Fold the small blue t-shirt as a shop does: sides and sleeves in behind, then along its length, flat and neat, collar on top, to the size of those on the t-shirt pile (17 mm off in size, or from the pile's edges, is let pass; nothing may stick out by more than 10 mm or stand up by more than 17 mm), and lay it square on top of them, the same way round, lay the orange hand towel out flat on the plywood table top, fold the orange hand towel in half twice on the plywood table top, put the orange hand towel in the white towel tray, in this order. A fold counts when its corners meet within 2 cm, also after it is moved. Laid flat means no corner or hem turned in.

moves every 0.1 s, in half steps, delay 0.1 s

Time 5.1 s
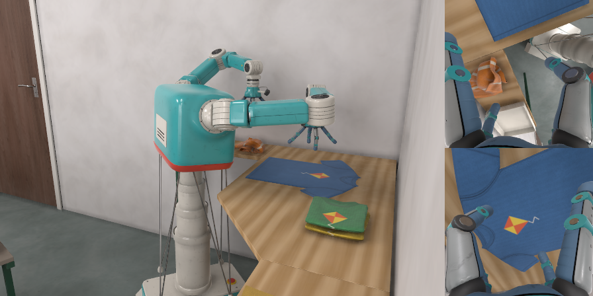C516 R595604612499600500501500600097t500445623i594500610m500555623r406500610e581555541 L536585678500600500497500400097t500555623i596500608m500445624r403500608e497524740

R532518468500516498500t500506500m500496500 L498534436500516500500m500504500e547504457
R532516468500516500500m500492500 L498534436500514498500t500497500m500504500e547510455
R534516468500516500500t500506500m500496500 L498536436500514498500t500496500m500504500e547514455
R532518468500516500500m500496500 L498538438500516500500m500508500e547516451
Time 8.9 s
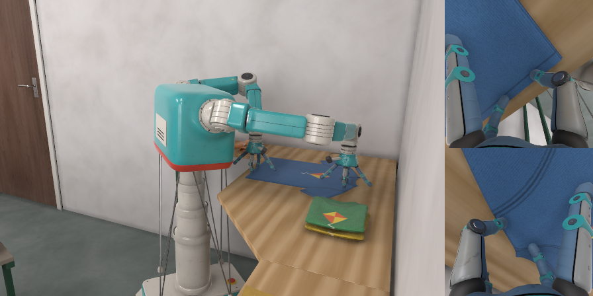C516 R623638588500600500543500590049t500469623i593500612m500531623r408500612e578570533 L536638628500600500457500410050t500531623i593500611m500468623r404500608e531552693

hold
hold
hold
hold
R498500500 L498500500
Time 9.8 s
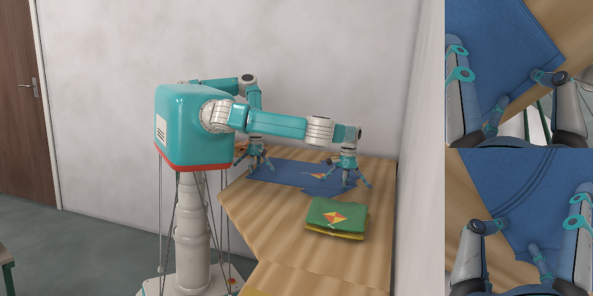C516 R624639588500600500543500590049t500469623i593500611m500531623r408500612e578571533 L536639629500600500457500410050t500531623i593500611m500468623r404500608e531552693

Rm500501500
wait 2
Rm500501500
R498500498
hold
Rm500501500
hold
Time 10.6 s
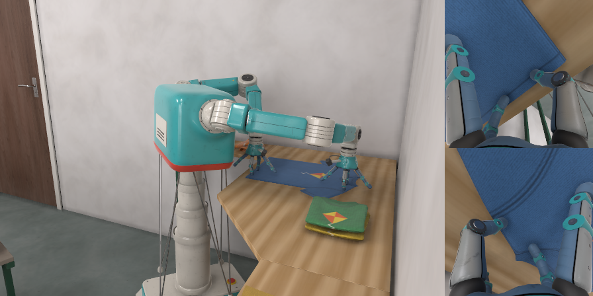C516 R624639588500600500544500590050t500469623i593500611m500532623r408500612e578571533 L536639628500600500457500410050t500531623i593500611m500468623r404500608e531553693

Rm500501501
L498500500
R500502500 L498502500
L498504500
hold
R498502498
Rm500502501
hold
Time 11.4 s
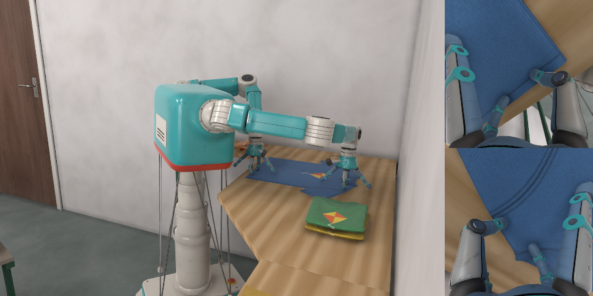C516 R624639588500600501543499590050t500468623i593500611m500531623r408500612e578571533 L536640629500600500457500410050t500531623i593500611m500468623r404500608e531553693

Rt500505500m500496500 Lt500495500i503500497m500505500
hold
Rt500505500 Lt500494500
Rt500503500m500496500 Lt500499500m500501500
Rt500505498m500494498 Lt500489496i502500498m500515495r502500502
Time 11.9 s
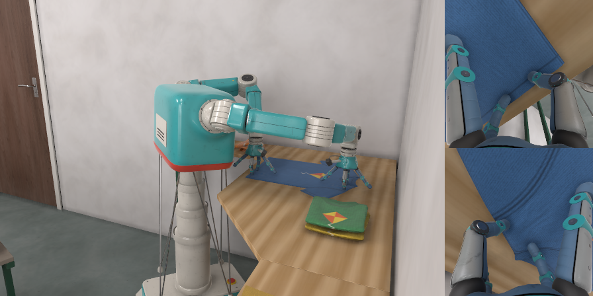C516 R624639588500600501543499590043t500473623i593500611m500529623r408500612e578571533 L536640628500600500457500410042t500527623i593500612m500472623r404500608e531553693

Rt500515494i501500499m500479492r498500498 Lt500481491i499500500m500527487r505500504
Rt500522489i498500502m500470484r501500501 Lt500480490i497500503m500528486r505500504
Rt500517492i495500504m500476488r504500503 Lt500490496i496500503m500515494r505500504
Rt500506499i495500504m500492498r504500503 Lt500500502i496500503m500499503r505500504
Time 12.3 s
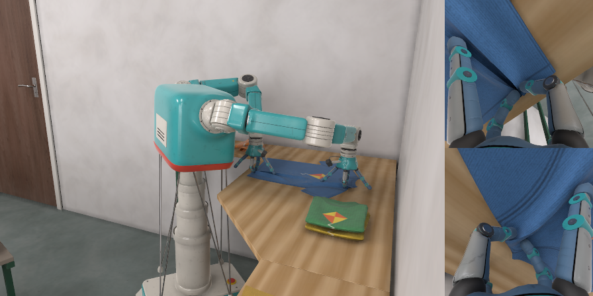C516 R624640588500600500544500590001t500492615i591500613m500506613r410500614e578571533 L536640629500600500457500410000t500509615i589500615m500496613r408500612e531553693

Rt500507498i495500503m500490497r504500503 Lt500496500m500504500r505500504
Rt500510496i496500503m500488495r504500503 Lt500493498i497500502m500507498r506500504
Rt500515491i497500502m500482488 Lt500484492i498500501m500519488r506500504
Rt500518490i496500503m500480487 Lt500485493m500518489r506500504
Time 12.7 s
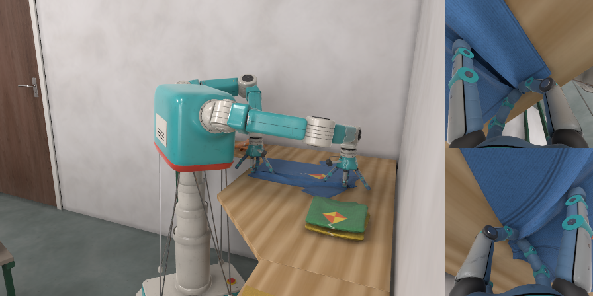C516 R624640588500600500544500590000t500491619i586500617m500505615r414500617e578571533 L536640629500600500457500410000t500508618i585500617m500496616r415500617e531553693

Rt500520488i498500501m500478485 Lt500481489i498500501m500522484r506500503
Rt500521487m500477483 Lt500480487i496500502m500525481r505500503
Rt500522485m500475481 Lt500479486i495500503m500526479r504500502
Rt500522484m500474479 Lt500479485m500527478r504500502
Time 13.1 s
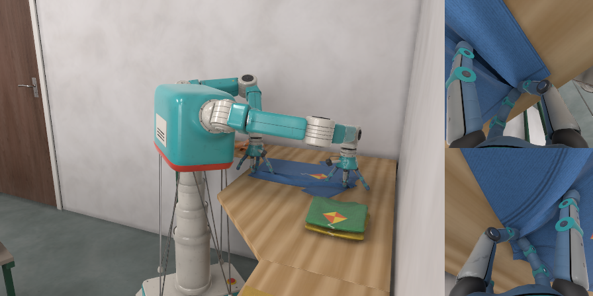C516 R624639588500600500543500590000t500493621i582500620m500506618r415500618e578571533 L536640628500600500457500410000t500506620i583500619m500495619r420500620e531553693

Lt500479484i496500502m500527476
Rt500522483 Lt500479483i498500501m500528475
Rm500473477 Lr502500501
Li498500501
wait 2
R498492500 L498490500
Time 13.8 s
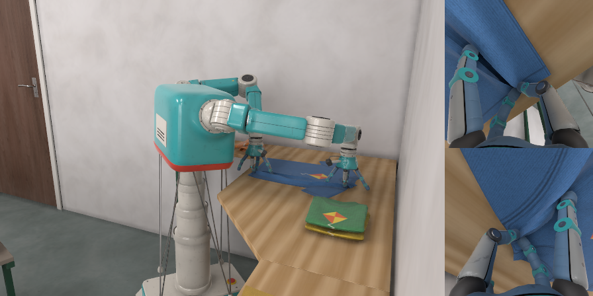C516 R624640588500600500543500590000t500493621i580500620m500506619r415500618e578571533 L536640629500600500457500410000t500505621i577500621m500495620r424500622e531553693

R500482500 L498480500
R500468500 L500468500
R500458500 L498460500
R498454500 L498456500
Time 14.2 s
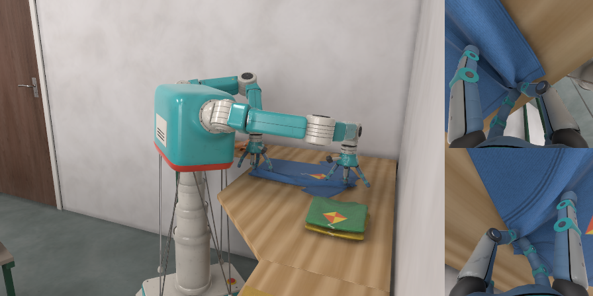C516 R624635588500600500544500590000t500493621i580500621m500506619r415500618e578570533 L536635629500600500457500410000t500505621i577500622m500495620r424500622e531551694

R498456500 L498456498
R500456500 L498456500
R500454500 L498456500
R498456500 L498456500
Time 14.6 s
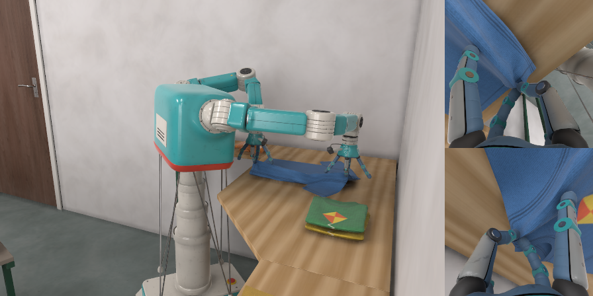C516 R624626588500600500543500590000t500493621i580500621m500506619r415500618e578566532 L536626629500600500457500410000t500505621i577500622m500495620r424500622e530545695

R498456500 L498454500
R500456498 L498454500
R500458498 L498458500
R500464500 L498466500
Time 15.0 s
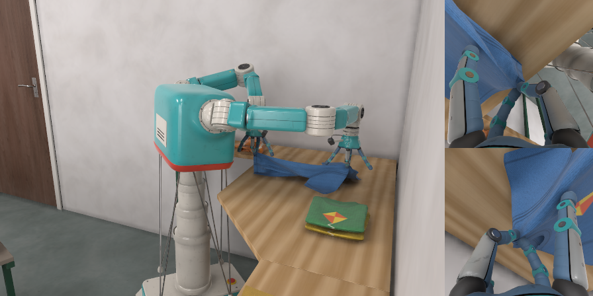C516 R624616588500600500543500590000t500493621i580500621m500506619r415500618e578561531 L536616629500600500457500410000t500505621i577500622m500495620r424500622e528539697

R498474500 L498476498
L498484498
R498494500
hold
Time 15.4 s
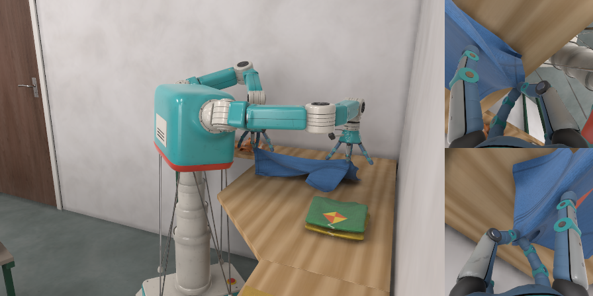C516 R624613588500600500543500590000t500493621i580500621m500506619r415500618e578560531 L536613629500600500457500410000t500505621i577500622m500495620r424500622e528537698

hold
hold
L498498500
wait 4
R498504500 L498506500
R498514500 L498514500
R500524500e500506500 L500524500
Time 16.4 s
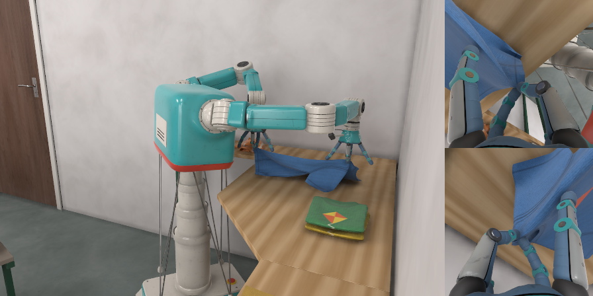C516 R624614588500600500543500590000t500493621i580500621m500506619r415500618e578561531 L536614629500600500457500410000t500505621i577500622m500495620r424500622e528538698

R500530500 L500532502e504514494
R500530500 L498534502
R498532500 L498534500
R498534500 L498536500
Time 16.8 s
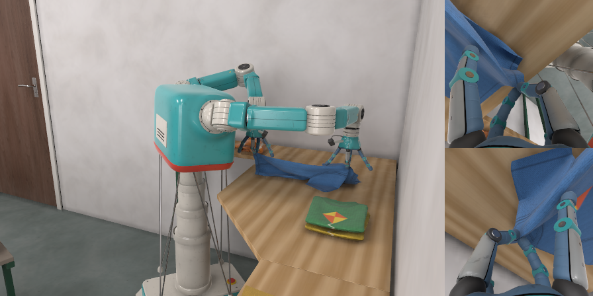C516 R624620588500600500543500590000t500493621i580500621m500506619r415500618e578562532 L536620629500600500457500410000t500505621i577500622m500495620r424500622e529541697

R500534502 L500536502
R500534502 L500534502
R498534500 L500534502
R498534500 L498536500
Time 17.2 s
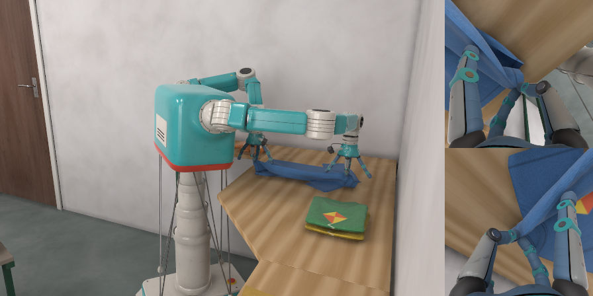C516 R624628588500600500543500590000t500493621i580500621m500506619r415500618e579566533 L536629629500600500457500410000t500505621i577500622m500495620r424500622e530546696

R500532502 L498534500
R500526502 L500526500
R498516500 L500518502
R498506498 L498508500
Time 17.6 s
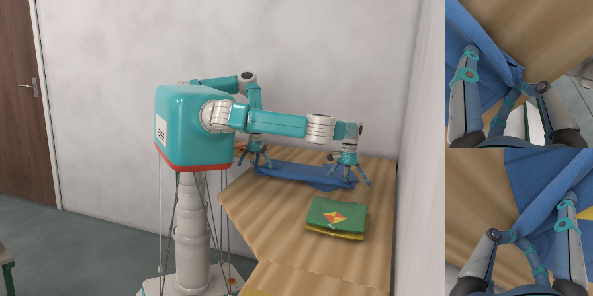C516 R625636589500600500543500590000t500493621i580500620m500506619r415500618e579570534 L537637630500600500457500410000t500505621i577500622m500495620r424500622e531551695

R498500500
hold
R498498500
Ri506500496m500473477 L500496500
Rt500514489m500481486r497500498 L500490502
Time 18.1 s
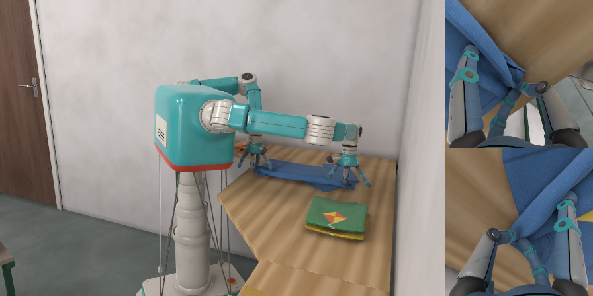C516 R625637589500600500543500590000t500493621i580500620m500506619r415500618e579570534 L536637630500600500457500410000t500505621i577500622m500495620r424500622e531551695

Rt500499498i511500492m500498498r493500495 L500482504
Rt500488502i515500488m500512504 L500476504
Rt500487502m500515504r491500492 L502472506
Rt500488503m500516505 L504472508
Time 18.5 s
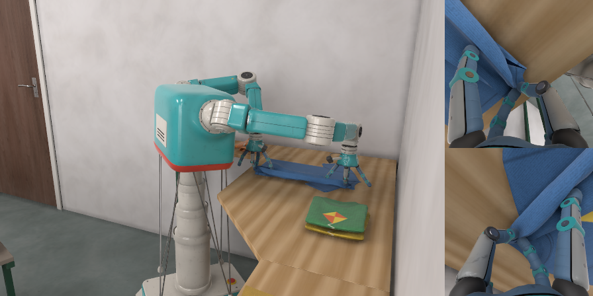C516 R625637589500600500543500590009t500487622i588500615m500510620r410500614e579570534 L537634630500600500457500410000t500505621i577500622m500495620r424500622e530549697

Rt500495501i507500494m500508502r494500495 L504474508
Rt500499500i506500495m500502501r494500495 L502478508
Ri503500497m500501500r497500497 L502480508
R498488500i502500498r498500498 L503484510
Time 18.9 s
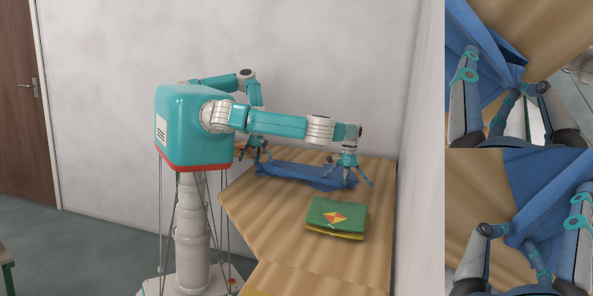C516 R625637589500600500543500590027t500479623i595500610m500520623r405500609e579570534 L538629632500600500457500410000t500505621i577500622m500495620r424500622e530546699

R500476500t500498500m500502500 L505486510
R500466500r497500497 L503490510
R498460500t500497500m500503500 L503494512
R498462500 L503498512
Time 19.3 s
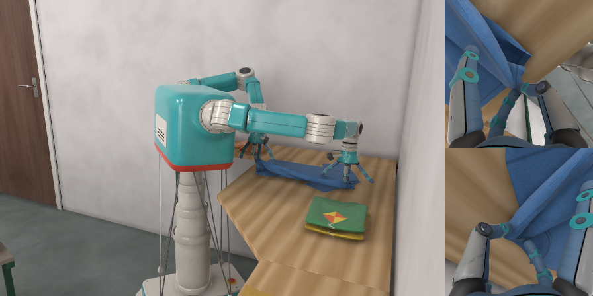C516 R625632589500600500543500590031t500478623i596500609m500522623r406500610e579568533 L539627635500600500457500410000t500505621i577500622m500495620r424500622e529545702

R498468500r498500498 L505500512
R494476498t500499500 L505502512
R490480495500502500500 L505506514
R480484491500506500500 L505510516
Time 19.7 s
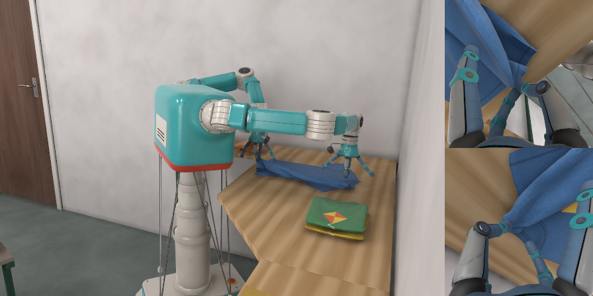C516 R624627589500600500543500590034t500476623i596500609m500524623r406500611e578566532 L540627637500600500457500410000t500505621i577500622m500495620r424500622e529545703

R469486486500508500500 L505512516
R459488482500510500500 L507514514
R451490479500510500500r498500498e484482463 L507516514
R445492477500512500500 L507520518
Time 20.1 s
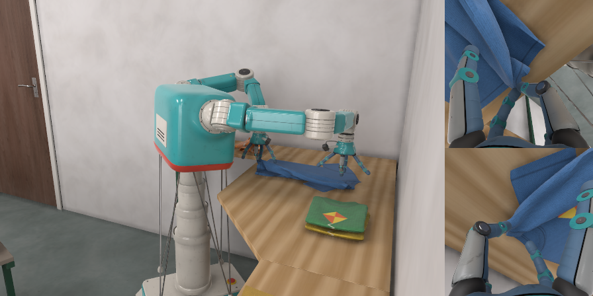C516 R618624586500600500548500588035t500476623i596500609m500524623r406500611e576564527 L542631641500600499457499410000t500505621i577500622m500495620r424500622e528547706

R441492475500514500500 L507522518
R449494477500514500500r498500498 L505520514
R461496484500510500500 L503516510
R478498491
